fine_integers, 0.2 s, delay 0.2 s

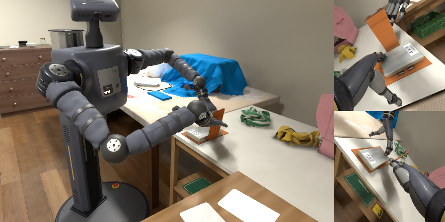R 532 124 821, 8 14 -99, 9 98 15, 29, tips 55 103 75, 26 141 101, 4 154 102, -17 145 97, -40 123 85. L 433 344 786, -7 -18 -98, -90 44 -2, 96, tips 15 26 115, 21 -119 116, 4 -120 117, -13 -120 114, -28 -117 93. Base. Camera 795 -741 1310, -44 82 -38, 88 48 2
53188,12373,82103,1412,30552,2261,2868,5493,10348,7495,2568,14062,10061,412,15370,10171,-1728,14495,9714,-3952,12322,8506,43334,34364,78604,15730,-25357,1710,9600,1468,2582,11507,2127,-11864,11607,422,-12001,11715,-1265,-11985,11383,-2831,-11689,9253,0,0,0

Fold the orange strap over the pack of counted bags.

46679,15789,82228,269,30329,2292,2984,5503,10343,7497,2762,14469,9339,429,15322,10207,-1723,14508,9699,-3960,12290,8578,43269,34373,78359,15684,-25284,1549,9600,1400,2561,11492,2123,-11868,11603,389,-11862,11826,-1263,-12001,11376,-2836,-11699,9253,2,0,-3
